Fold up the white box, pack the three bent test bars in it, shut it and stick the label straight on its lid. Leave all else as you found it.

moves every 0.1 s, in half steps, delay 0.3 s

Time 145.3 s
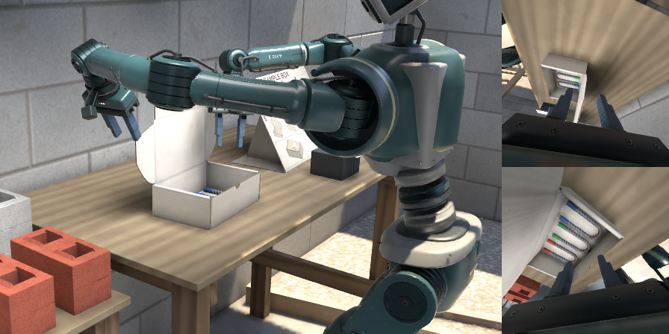C517 R493613665498596473595510531045e562556709 L435596614526586543412502548045e470549534

R540466580487536495500 Le500498502
R536466581487534495500
R512468578489534496500
R484476576489534496500
R448480560487534495500
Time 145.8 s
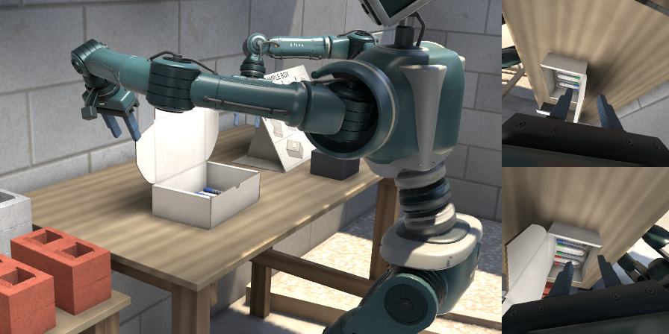C517 R503604686492593463600508498045e581554718 L435597614526586543412502548045e470550534

R424488547487534495500
R412490538489536496500
R415492535491534496500
R446494521494522499500
R478498508498508500500
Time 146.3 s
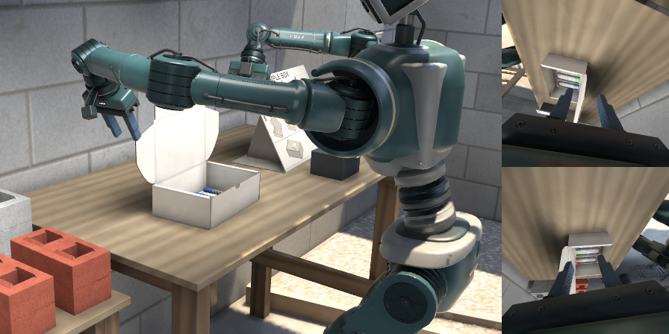C517 R497598704483588456594502467045e580554717 L435596614525586543412502548045e470549534

hold
hold
R500502500
hold
hold
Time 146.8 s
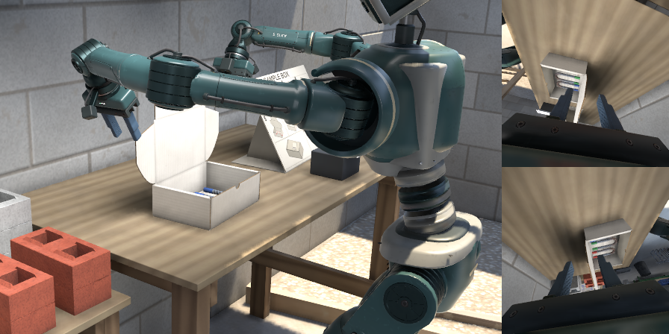C517 R486597709478586455588498452045e569554713 L435596614525586543412502548045e470549534

R500502500
hold
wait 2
R498524489 L505522513
R494546478 L510546529498500500500
R491558474 L515560534
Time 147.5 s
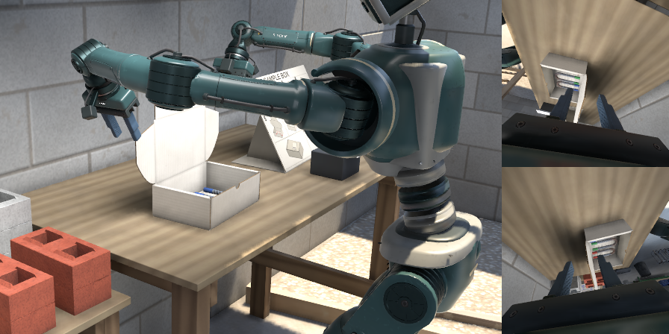C517 R486597709478586455588498452045e569554713 L435596614526586543412502548045e470549534

R487554475500502500483 L514558530500500500483
R489546475 L513548523
R490534479500500500471 L510536519500500500467
R494522489 L508522512
R497514495 L505512507
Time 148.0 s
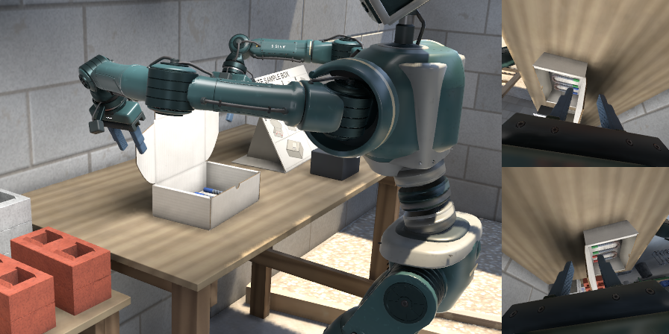C517 R484607704478587455588498452040e569559713 L438607620526587543412502548044e469553537

R498506498 L502506502
hold
hold
R500500500
R502500498500502500497 L502500498500496500497
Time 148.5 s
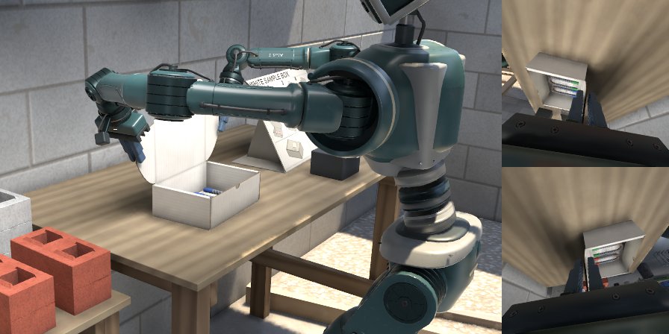C517 R482613701478587455588498452011e568561712 L440613623526587543412502548011e469556539

R507500495500516500500 L507500495500484500500
R514500491502530500497 L514498493500470500500
R519500488502538502500 L520498492500464502497
R519500488502538502500 L522498492502462502500e512474454
R517500485502538502500 L522500494502462502500e510476463
R516500485502538502500 L521500496502460502500e511478468
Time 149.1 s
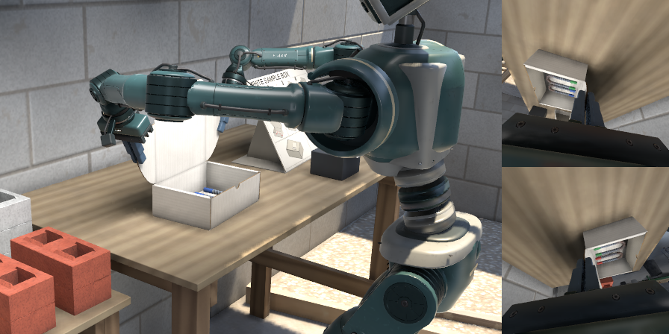C517 R484613700473587459582498443003e572561715 L441613623521587545408502538005e469555535

R516502483501538504500e539478510 L521500496502460500500
R514502483499538504500e531480509 L521502496502460500507
R512502482499538504500 L523502499502462500500e507476487
R512502482501538504500 L522502501502460500500e508474493
R512504480501538504500e514484501 L524502501503460503500e506482499
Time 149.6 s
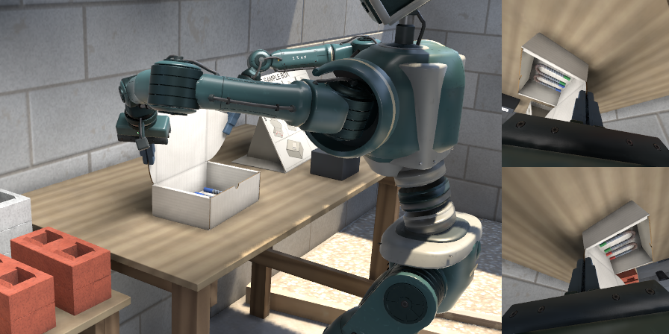C517 R488613696458587472558502418003e584557719 L447613621501586550400499505002e472549525

R511504480499538504500 L522502503504460501500e503482505
R509504479499538504500 L522502505504462501500e500486510
R509504479499538504500 L521502507504462501500e498486518
R507506479499538506500 L521504509506460501500e495494522
R505506477499538506500 L521504509506460501500
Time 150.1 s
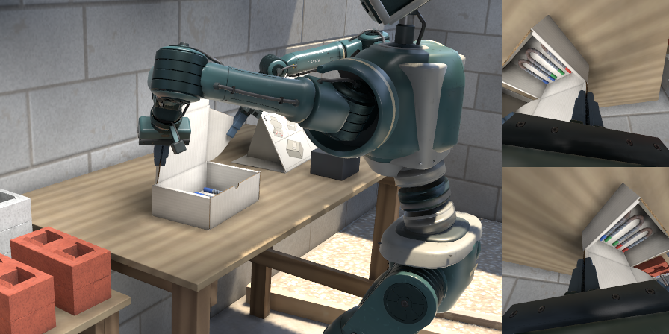C517 R491614691448585489527504404003e589553720 L453613621481585550404496471003e474543523

R503506476499538506500 L520504511506460501500
R503506478499538506500 L520504511506462501500
R501508478498538508500 L518506512508462502500
R500508480498538508500 L518506512508460502500
R498508479496538507500e456506484 L515506514508460502500
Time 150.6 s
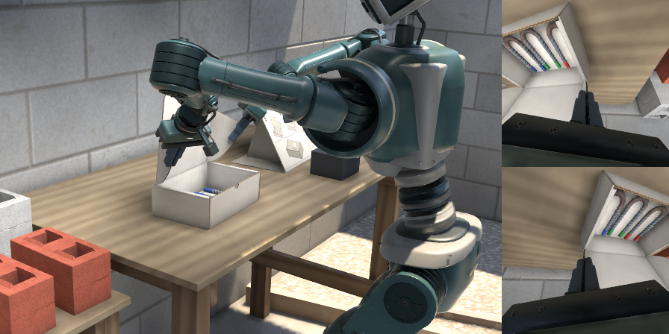C517 R492614685443582508493505400003e586552719 L458614623463582544420496440003e473542529

R496506479496538507500 L515506514508462502500
R494506480496536507500 L513506515510462502500e495504560
R496508481498536510500 L514506513512464503500
R501514484502528517500 L512514509514470511500
R507522485509518526500 L514520501516480520500
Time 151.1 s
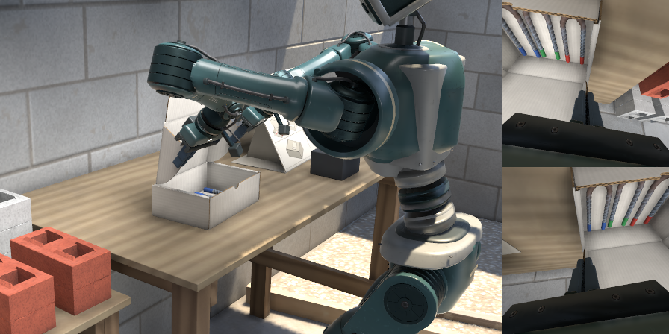C517 R492615680442577527459502409003e575555716 L463615626447577534445499416003e470545541

R510524490514506530500 L513524495517492524500
R511524494516500530500 L510522492513500523500
R509520496515496526500e480490488 L506518493508504518500
R507516495512494519500e445414461 L503512495504504511500
R506514499511494515507e414366422 L501508496502504509500
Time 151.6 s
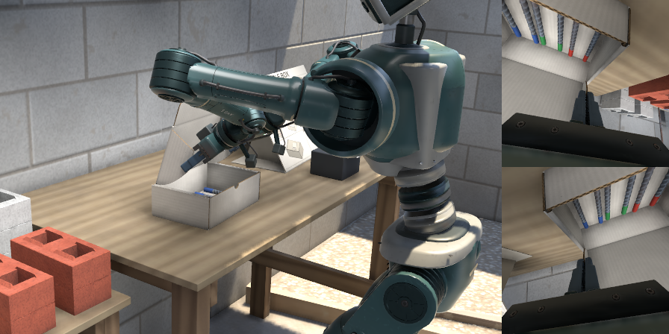C517 R493619676436563543442496419003e567562712 L466619628430564531463505407003e469550554

R507510506511498515500e413380401 L501506496503502507500
R506506510510500512500e434426410
R504502509506500510500e461464443 L500498500500500500500
R503502507503502505500e483488476 L500498500
R501502504e494500490
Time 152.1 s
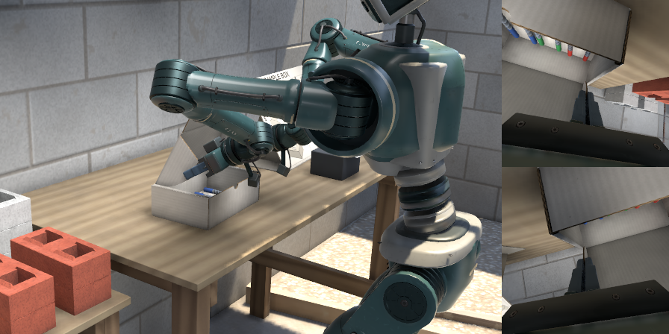C517 R494622675424544547446496416003e552543698 L468622627424553537459505409003e469555556

hold
hold
R502502502500502500492 L500500500500500500513
hold
hold
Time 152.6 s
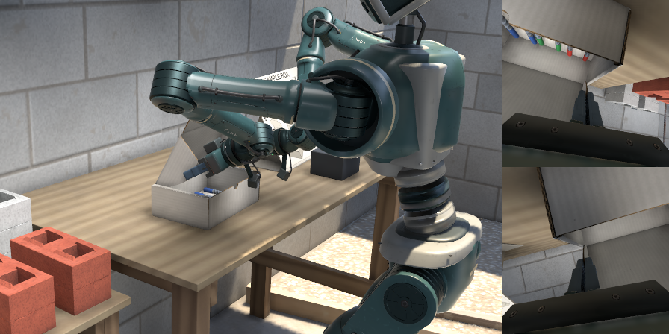C517 R494622675421539548447496416003e547538690 L468622627424553537459505409003e469555555

L502500500
L518500492497500495500
L553500473491500484500e500488498
L557498453483504482534e500480482
L519494439477514493500e501468449
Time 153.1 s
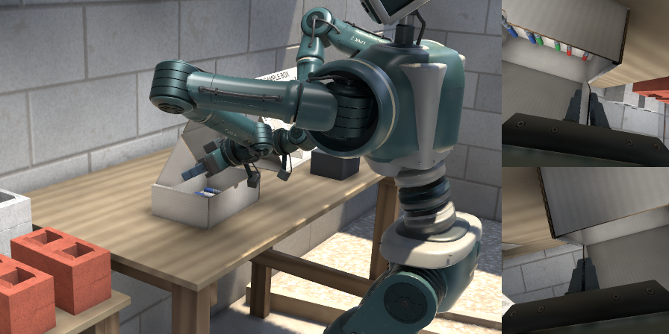C517 R494622675421539548447497416002e547538690 L467622627424553537459505409016e469555555

L477492434475524503500e504462413
L461490432476528507500e510474388
L462484439476528507500e517492375
L460470448476526509500e524500378
L461454465476526509500e531498396
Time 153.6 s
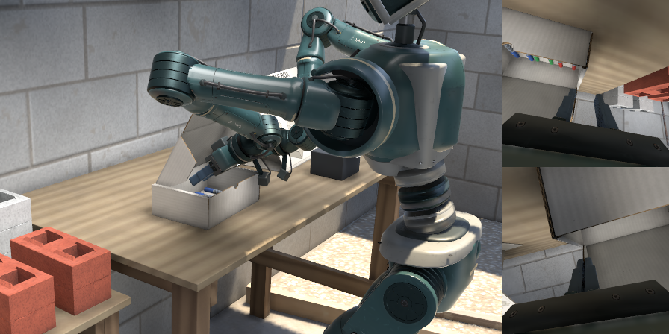C517 R495622675421539548446497416002e547538690 L473621614431564534451494413039e469549545

L466440487474528509500e528494428
L469432503474528509500e522486456
L468428514474528509500
L468430516474528509500
L470430518474528509500
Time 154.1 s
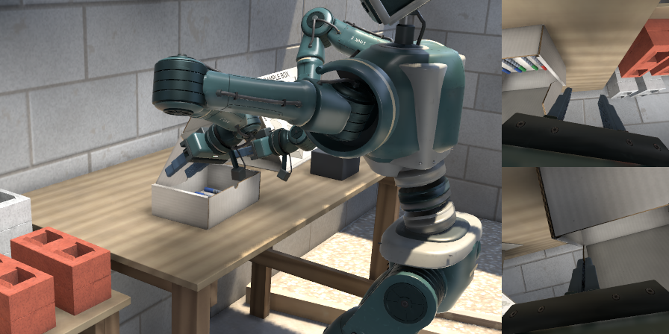C517 R495622675421539548446497416002e547539690 L464612603436567536433473431050e475547517

L471432522476528509500
L468432524476528509500e510454512
L468432526474528509500
L470432526473528511500
L478440534476528509500
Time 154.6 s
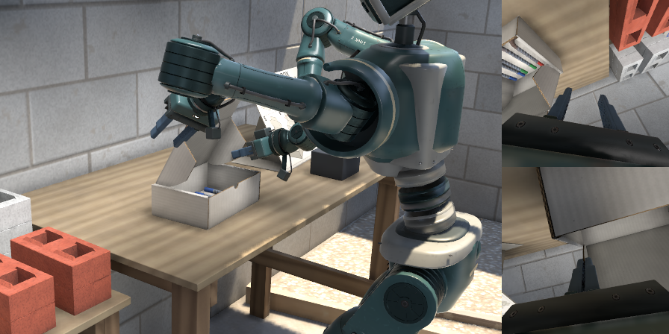C517 R495622675421539548446497416002e547539690 L456593607440571536421455458050e479538515

L492450547476528509500
L510466559474528509500
L527486563474528509500e499462571
L539502564476528509500e502466576
L543508565476528509500
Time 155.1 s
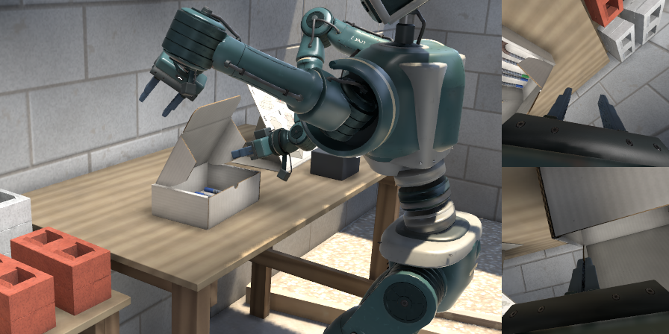C517 R495622675422539548446497416002e547539690 L449577616443575534419443490050e480528522

L543508567476528509500
L543508565476528507500
L536506553480522506500
L518502529489512504500
hold
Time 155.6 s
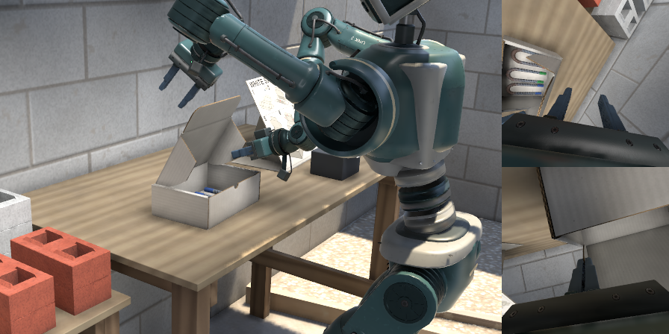C517 R495622675421539548446497416002e547539690 L459576633445578531425438524050e480520542

hold
L500502500
L507508497500502498500
L519518490497504495500
L528528484494506490500
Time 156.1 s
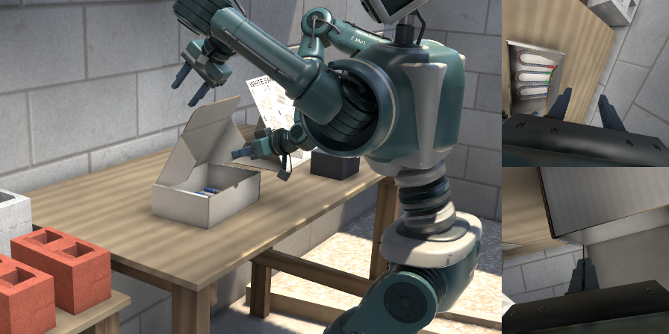C517 R495622675421539548446497416002e547539690 L463577639446579529430439538050e481518551

L532532482491504484500
L528534484488502479500e496506501
L523536487487500477500
L519542488485500476500
L514548491485500476500
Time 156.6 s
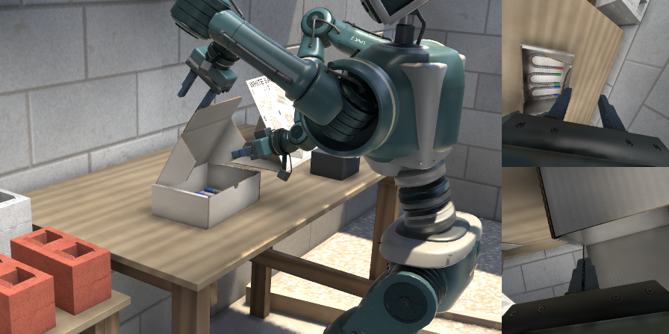C517 R495622675421539548446497416002e547539690 L468582637452583528428445542049e480520549

L508550493485500476500
L500552498485500476500
L494550501485500476500
L491544504485500476500
L487538505486500479500
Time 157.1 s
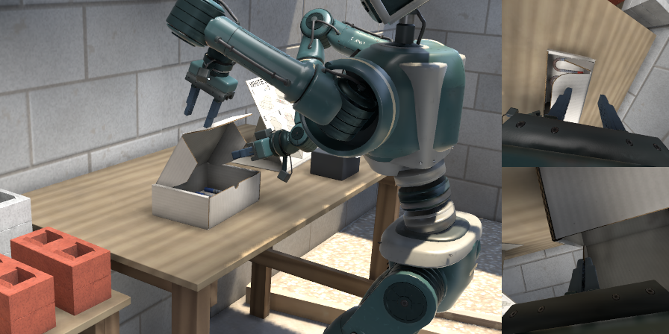C517 R495622675421538548446496416002e547539690 L473591634471594517418466547049e478524552

L484534507486500479500
L484530509488500481500
L484524507489500483500
R500500502 L489518506492500488487
L496512501
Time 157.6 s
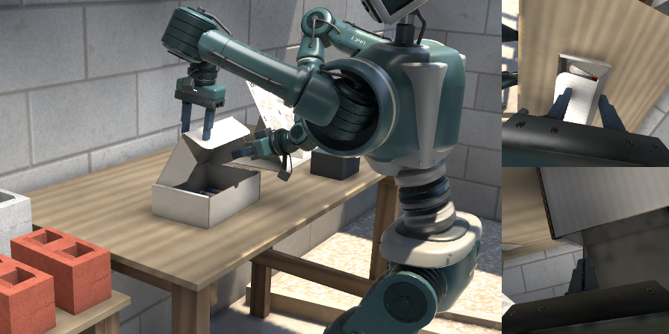C517 R495622675422539548446497416002e547539690 L471601635493600505414491550050e475532559

L500506498
hold
hold
hold
hold
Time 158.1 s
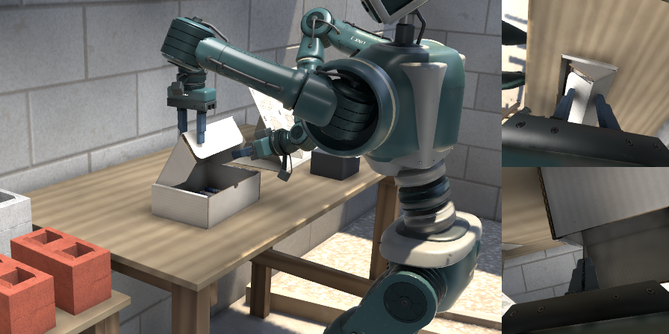C517 R495622675422539549446497416002e547539690 L469604636502600499413502550039e474536563

hold
R498500502498502500514
hold
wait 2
R517500489495500495500e511502515
R552500468489500483500e530510541
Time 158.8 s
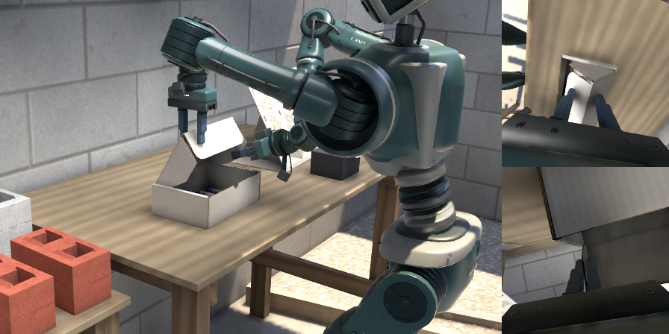C517 R495622676422539549446496416012e547539690 L470604636502600499413502550039e474536562

R572498460486500472500e547516557
R561494474482500468500e557504557
R546492506482500470500e578496566
R546488545483500474500e619504585
R541490564481500484514e641520586 L503508497503500507500
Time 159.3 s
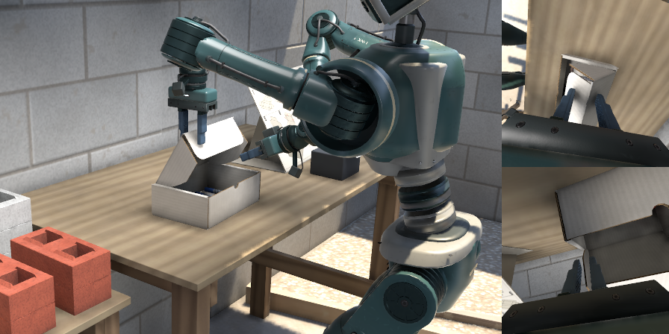C517 R503622671427550546445497417016e552541697 L470604636502600499414502550038e474536562

R520492558476504497500e632532570 L515520489510500519500
R503492544470506506500e615540545 L524530483516500530500
R496492538467508509500e607540533 L527536481520500533500e506476473
R495492540467508511500e598540521 L524538483520498533500
R494494538467508511500e591536516 L522540484520500533500
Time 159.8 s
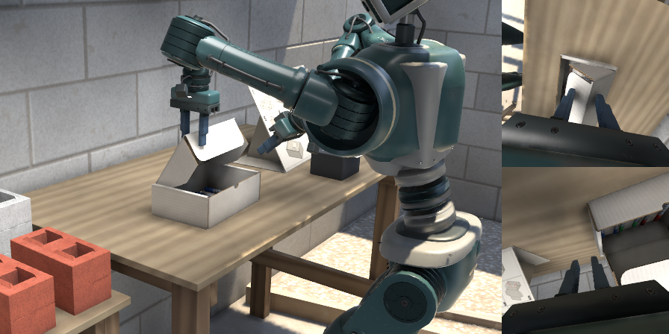C517 R514619680438569536444492418027e581544716 L471605635496600502414495550038e474535560

R492494539467508509500e574532506 L519542486518500532500
R488494538467510509500 L517544487518500532500
R484496535467510509500 L515546489520500533500
R480498535467508511500 L512546490520500533500
R476498534467508511500 L512540492512500521518
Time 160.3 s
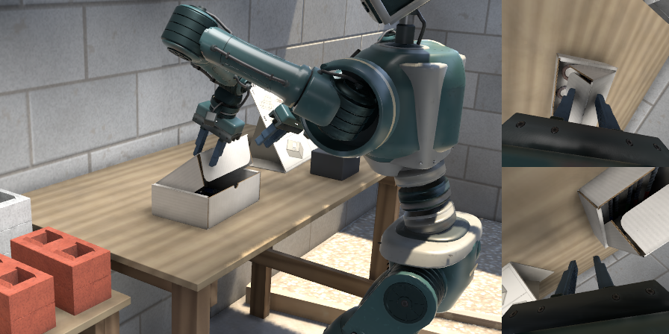C517 R513618691433572520440464429030e605553722 L478615631467592519420461546038e475530557

R474498533467508509500 L514528491497498495500e499512514
R473498529467508509500 L517518487485500474532e502492492
R473500529467508509500 L517514487480500467500
R473502529467510509500 L519516488481500465518
R471500529467510509500 L518516492479500465500
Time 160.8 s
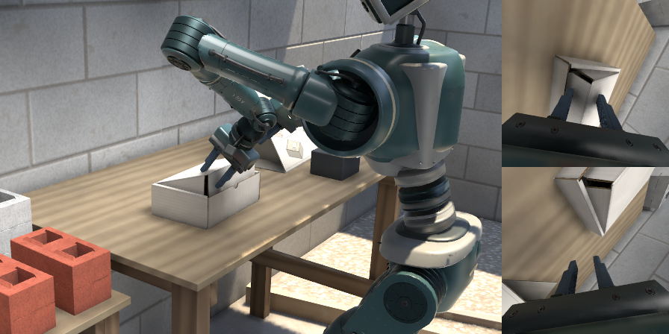C517 R507617700428569504439440448030e614556722 L482625629450582529429443541048e474536563

R476498524474508509500 L513518495481500465500
R487498514 L511518496480500467500
L509518498484500470500
R500500500500500500500 L506518499485500474500
L502518498488500479500
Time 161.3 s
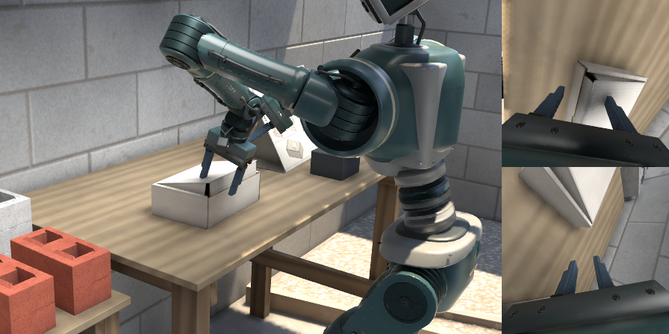C517 R501617707422562491442423472030e612556722 L486628626477596513417473548075e474535560

L502516500491502484500
L500514500494502489500
L500514500
L500516500498500498500
R500502502
